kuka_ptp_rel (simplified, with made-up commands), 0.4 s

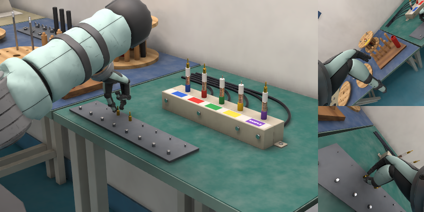R joints 121 25 -103 89 -132 76 -102, 560 69 31, 0 0 -100, 100 0 0, 2, tips 12 29 103, 13 50 105, 6 37 59. L joints -14 93 75 107 140 -123 61, 373 466 290, 0 0 -100, -100 0 0, 81, tips 13 10 103, 18 -89 104, 3 -90 105. Torso joints 163. Base. Camera -185 -946 544, 61 70 -38, 75 -66 -2

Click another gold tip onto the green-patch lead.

R: GRIP(0.3)
R: SET_thumb({thumb_x -0.2, thumb_y 6.9, thumb_z -0.4})
R: SET_index({index_x 0.0, index_y -6.3, index_z -0.1})
R: SET_middle({middle_x 0.0, middle_y -1.0, middle_z 0.3})
